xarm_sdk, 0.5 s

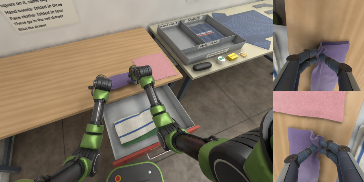R 690 -94 832, 24 5 -97, -89 -39 -24, 2, tips 0 -11 143, 12 9 145, -12 8 144. L 647 111 831, 23 5 -97, 94 24 24, 1, tips 0 10 143, 12 -9 144, -12 -9 144. Base. Head -10 55. Camera 105 -13 1552, 56 -10 -82, -17 -99 0
right.set_servo_cartesian([690.5, -93.8, 831.8, -166.2, -2.6, -67.1])
right.set_gripper_position(16)
right.move_thumb(0.0, -11.0, 143.1)
right.move_index(11.5, 9.2, 144.6)
right.move_middle(-11.5, 7.8, 144.3)
left.set_servo_cartesian([646.7, 110.5, 831.2, 166.2, 0.8, 104.2])
left.set_gripper_position(9)
left.move_thumb(0.0, 9.5, 142.9)
left.move_index(11.5, -9.3, 144.3)
left.move_middle(-11.5, -8.6, 144.0)
base.move(0.0, 0.0, 0.0)
head.move(-9.9, 55.0)

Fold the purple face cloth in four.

right.set_servo_cartesian([682.2, -95.8, 834.1, -166.2, -2.6, -67.2])
right.set_gripper_position(369)
right.move_thumb(0.0, -36.8, 145.1)
right.move_index(11.5, 35.1, 146.7)
right.move_middle(-11.5, 35.3, 146.6)
left.set_servo_cartesian([638.7, 109.1, 833.4, 166.2, 0.8, 104.2])
left.set_gripper_position(370)
left.move_thumb(0.0, 36.6, 145.8)
left.move_index(11.5, -35.0, 146.9)
left.move_middle(-11.5, -35.7, 146.6)
head.move(-9.9, 55.1)
